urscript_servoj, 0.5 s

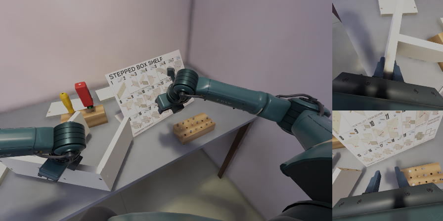R joints 57 48 -61 110 -133 78 47, 534 -202 175, 52 6 -85, 14 -99 1, 40. L joints 95 27 -118 110 -116 92 146, 448 188 129, 30 48 -83, 85 -53 0, 18. Torso joints 404. Base. Head -22 42. Camera 108 -31 579, 69 -28 -67, -37 -93 0
servoj([0.9876, 0.8396, -1.0626, 1.9283, -2.3211, 1.3697, 0.8251]) # right
rq_move(163) # right
servoj([1.6498, 0.4675, -2.0578, 1.9172, -2.0197, 1.6110, 2.5430]) # left
rq_move(214) # left
set_torso([0.404])
set_base([0.000, 0.000, 0.0000])
set_head([-0.3823, 0.7330])

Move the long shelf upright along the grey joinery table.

servoj([0.9869, 0.8414, -1.0622, 1.9322, -2.3218, 1.3700, 0.8269]) # right
servoj([1.6333, 0.2620, -2.0137, 1.7455, -1.9910, 1.5848, 2.4942]) # left
rq_move(254) # left
set_base([0.000, 0.000, -0.0002])
